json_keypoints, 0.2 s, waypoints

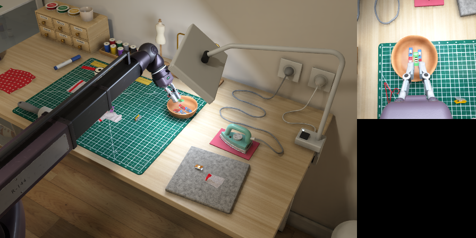R 662 518 64, 43 -42 -80, -70 -72 0, 9. Camera 407 -594 943, 18 74 -65, 97 -23 0
{"arm": {"points": [610.2, 567.6, 160.0, 672.3, 527.9, 64.2, 652.1, 507.1, 64.1]}}

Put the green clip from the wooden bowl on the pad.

{"arm": {"points": [606.2, 546.4, 160.2, 664.7, 503.7, 64.0, 650.8, 489.3, 64.0]}}
